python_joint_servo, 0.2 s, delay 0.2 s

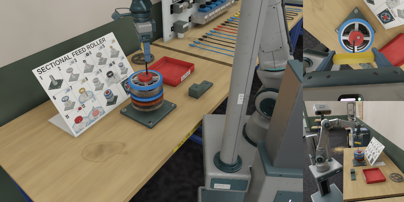R joints -59 13 15 91 -3 76 -35, 206 444 283, -1 0 -100, 94 34 -1, 89. Torso joints 459. Base. Camera -630 281 682, 79 15 -59, 13 -99 -7
arm.servo_j([-1.038, 0.222, 0.257, 1.593, -0.052, 1.335, -0.613])
arm.gripper.move(0.089)
torso.move(0.459)
base.move(0.000, 0.000, 0.000)

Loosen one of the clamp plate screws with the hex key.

arm.servo_j([-0.956, 0.229, 0.359, 1.597, -0.084, 1.341, -1.487])
arm.gripper.move(0.079)
